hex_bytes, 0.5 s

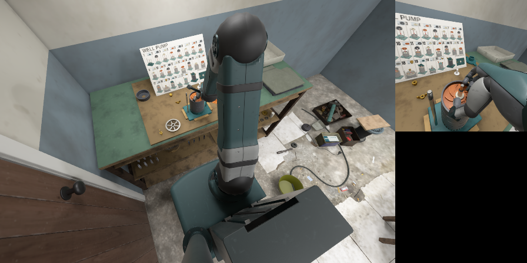R -7 642 622, -46 86 22, 43 0 90, 26, tips 17 19 106, 16 75 107, 6 43 74. Base. Head -24 60. Camera 797, 0 86 50, 100 0 0

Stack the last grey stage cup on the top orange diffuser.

8AF7FE6DF800800800BB0800800800800800800800800800800800800800800
